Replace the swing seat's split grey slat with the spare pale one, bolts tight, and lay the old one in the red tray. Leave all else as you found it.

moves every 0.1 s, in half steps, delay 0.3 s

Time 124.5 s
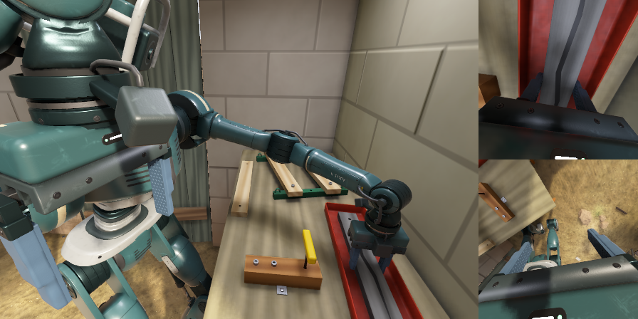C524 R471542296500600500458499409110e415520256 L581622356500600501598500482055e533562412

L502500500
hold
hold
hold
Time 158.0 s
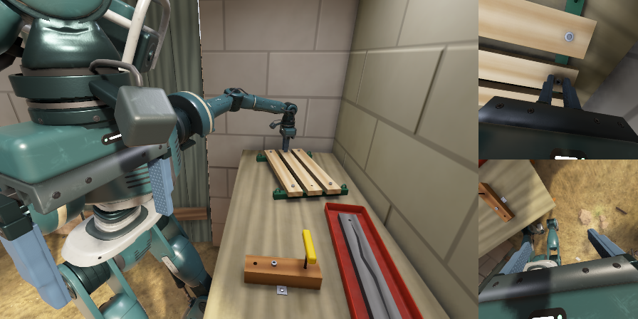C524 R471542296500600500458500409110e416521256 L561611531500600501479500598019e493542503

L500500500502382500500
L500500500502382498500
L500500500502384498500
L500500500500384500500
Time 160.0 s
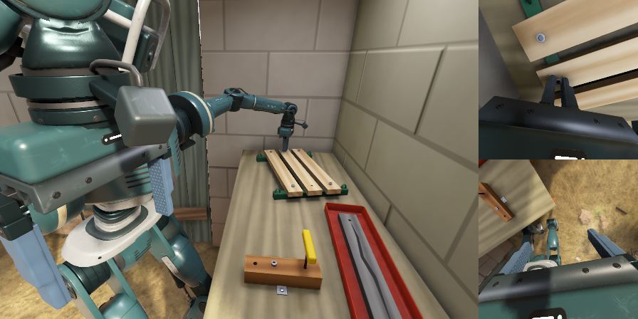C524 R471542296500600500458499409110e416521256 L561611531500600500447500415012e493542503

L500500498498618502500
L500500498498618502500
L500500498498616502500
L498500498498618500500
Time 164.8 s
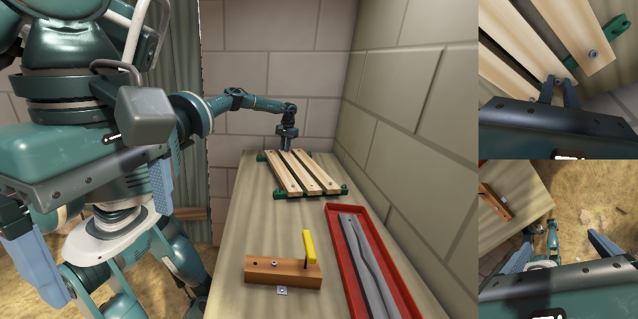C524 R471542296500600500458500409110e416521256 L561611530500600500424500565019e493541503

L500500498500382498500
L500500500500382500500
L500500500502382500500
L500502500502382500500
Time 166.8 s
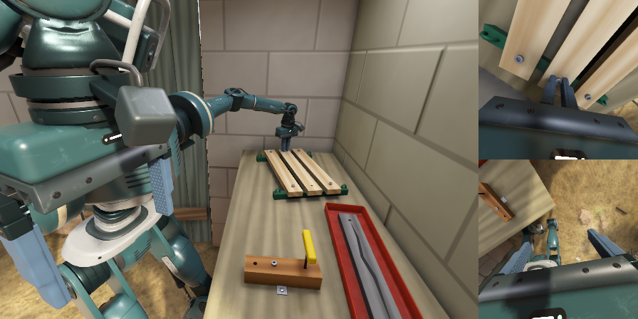C524 R471542296500600500458499409110e416521256 L561611531501600500406501465011e493542503

L500500500498618502500
L498500498498616500500
L498500500498618500500
L498500500498620502500
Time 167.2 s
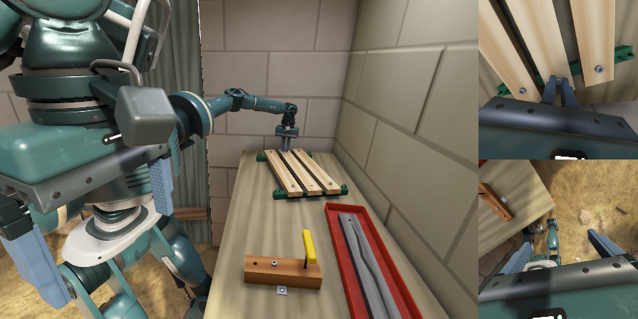C524 R471542296500600500458499409110e416521256 L561611531500600500413500550011e493542503

L498500500500618502500
L498500500500616502500
L498500500498616502500
L498500500498618502500e500508504
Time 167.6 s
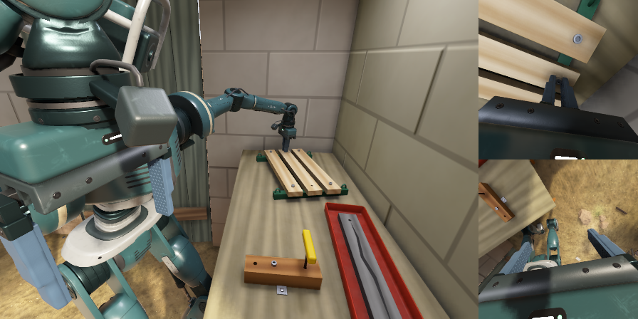C524 R471542296500600500458499409110e416521256 L561611531500600500483500599011e493542503

L498500500498618502500
L498500500498618502500
L498500500498616502500
L500500500498616502500
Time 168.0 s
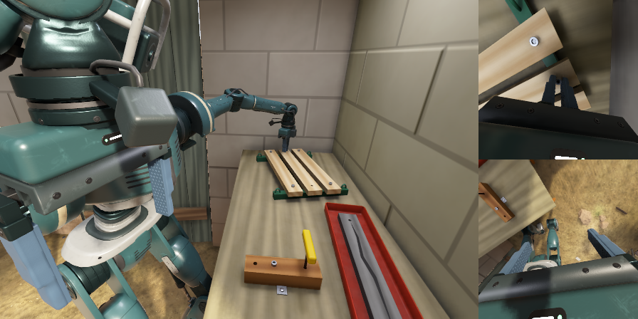C524 R471542296500600500458500409110e416521256 L561611530500600500565499576011e493542503

L500500500498616502500
L500500500500618502500
L500498500500618500500
L500498500498618502500
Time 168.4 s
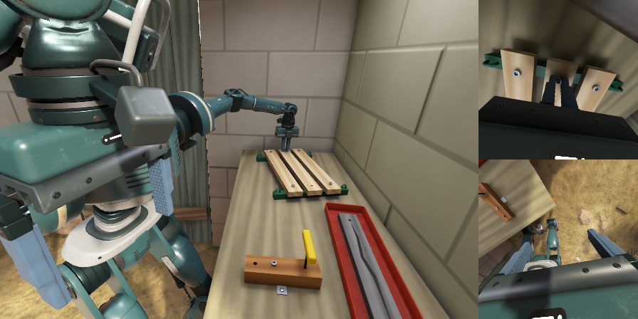C524 R471542296500600500458500409110e416521256 L561611530500600500600500500011e493543503

L500498500498592502500
L500498500500546500500
hold
hold
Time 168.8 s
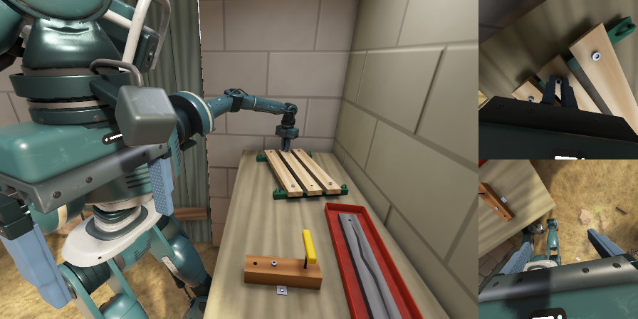C524 R471542296500600499458499409110e416521256 L561611530500600500566500425011e493543503

L500498500500500500510
hold
L500500500
hold
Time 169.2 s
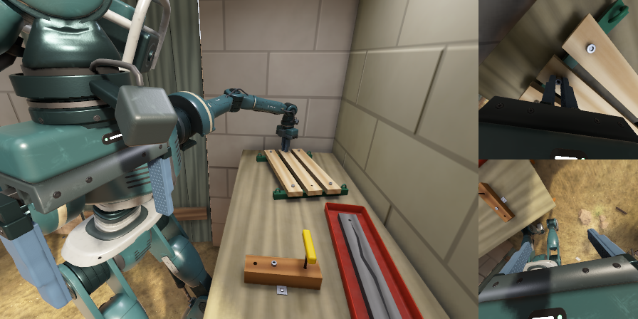C524 R471542296500600499458499409110e416521256 L561611530500600500557500418013e493543503

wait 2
L500488500
L500476498
L497470482500498500500
L491472457500494500500
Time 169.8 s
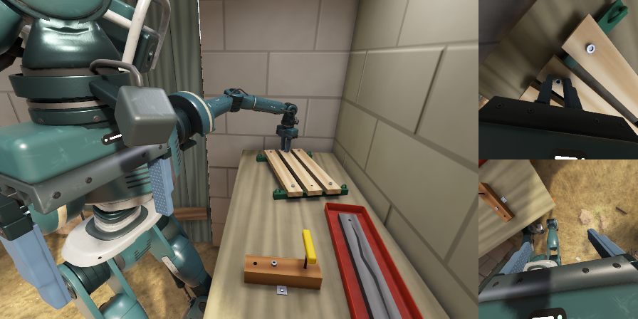C524 R471542296500600500458499409110e416521256 L561611530500600500557500418021e493543503

L483480423500490500500e461464511
L476490392500486500500e459464511
L473496378498484498500
L471500374498484500500
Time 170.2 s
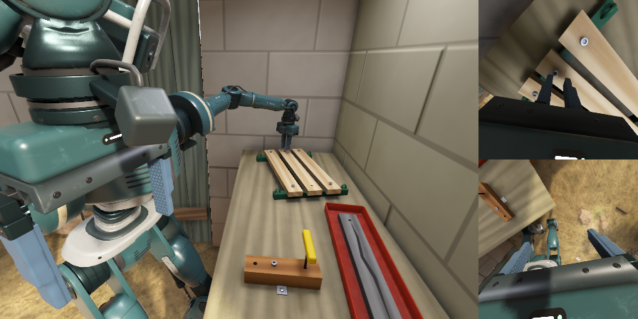C524 R471542296500600499458499409110e416521256 L560606526500600501558500419021e490539504

L471500370498484500500
L473498370498482500500
L473498372498482500500
L473500370500484500500
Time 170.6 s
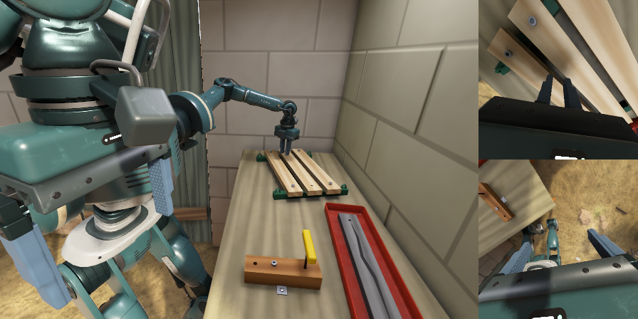C524 R471542296500600499458499409110e416521256 L554604501500600501567500426021e482531506

L473500370500484500500
L473500370498482500500
L473500374498482500500
L471500372498482500500
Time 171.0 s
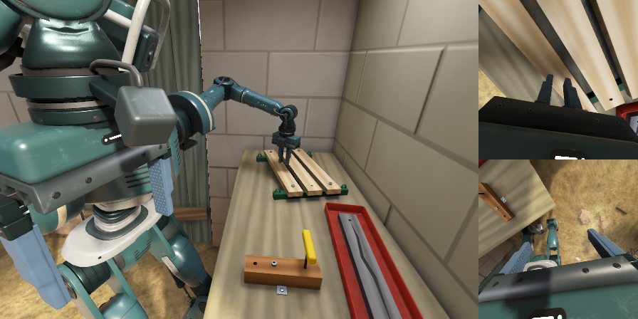C524 R471542296500600499458499409110e416521256 L548604474500600501576500435021e484531505

L473500372498482500500
L473498372498484500500
L471498372498484500500e583598428
L471498372500482500500e585586412
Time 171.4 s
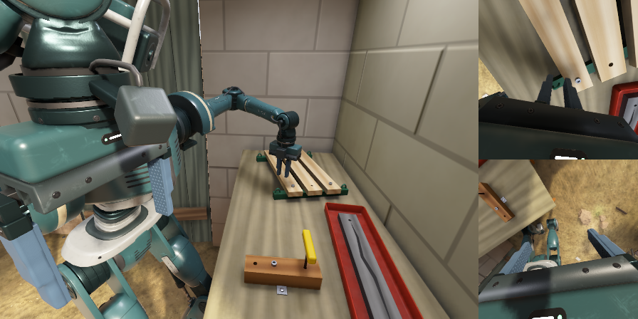C524 R471542296500600499458499409110e416521256 L543604449500600501582500443021e494543502

L471500372500482500500e584568396
L471500372500484500500e580532391
L471500370498484500500e574504387
L471498372498482500500e566484386
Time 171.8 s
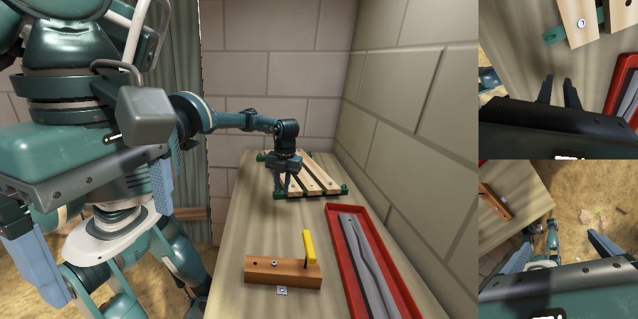C524 R471542296500600499458499409110e416521256 L536604418500600500590500455021e512564487

L469500373498482500500e557474382
L469500371500484500500e545480373
L471500374500484502500e533476376
L473502380498484502500e519480381
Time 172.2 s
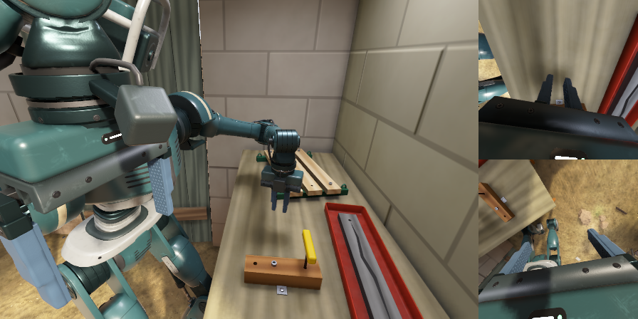C524 R471542296500600499458499409110e416521256 L530604391501600500594500467021e528567463

L477510398498486500500e505494400
L482518420498490500500
L491522457
L497522486
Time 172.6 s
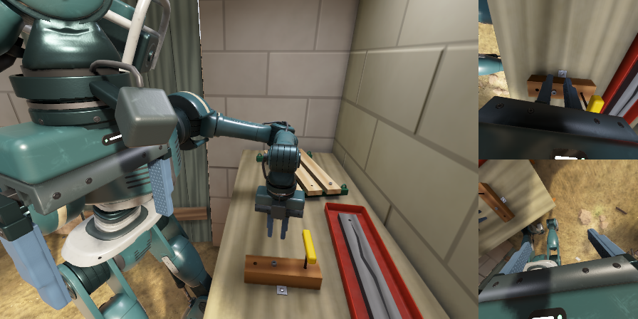C524 R471542296500600499458499409110e416521256 L524604364500600501598500479021e536562436

L500514500
hold
hold
hold
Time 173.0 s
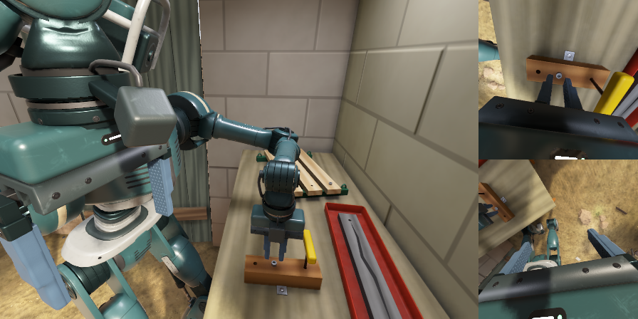C524 R471542296500600500458499409110e416521256 L521608353500600501599500483021e535563425

hold
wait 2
L500514502
L502526502
L502526500
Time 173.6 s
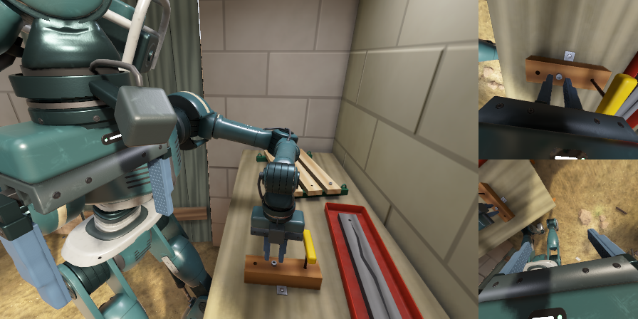C524 R471542296500600500458500409110e416521256 L521609353500600500599500483021e535564425

L502518500
L500510500
hold
hold
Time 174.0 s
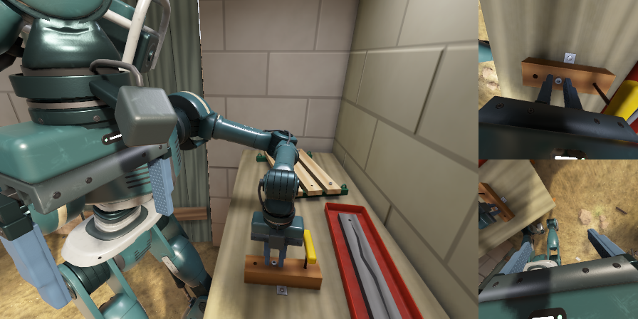C524 R471542296500600500458500409110e416521256 L522614353500600500599500483021e534566426

L498500500500500500478
hold
L500500500
hold
hold
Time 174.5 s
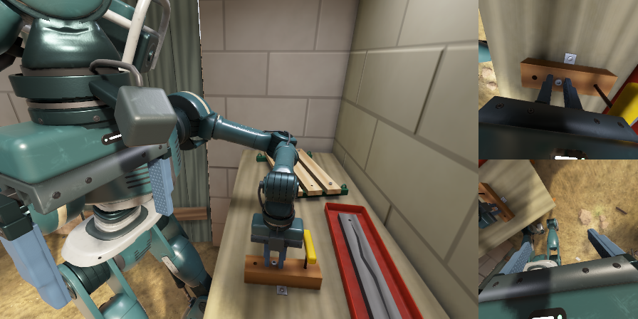C524 R471542296500600500458500409110e416521256 L522614353500600500599500483019e534566426

hold
L500484500
L500468500
L500454500
L500448500
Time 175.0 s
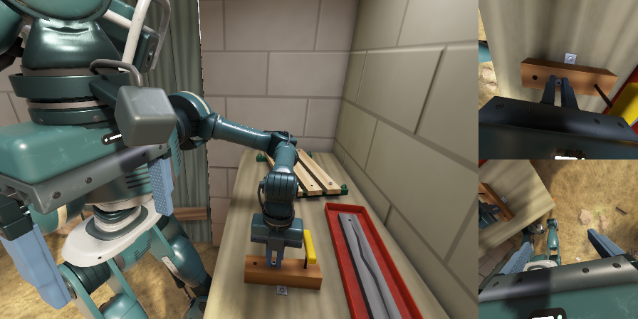C524 R471542296500600500458500409110e416521256 L522614353500600500599500483012e534566426

L500440500
L502438504500496500500e508448499
L513438521500474500500e509440517
L525444542500448500500e509436547
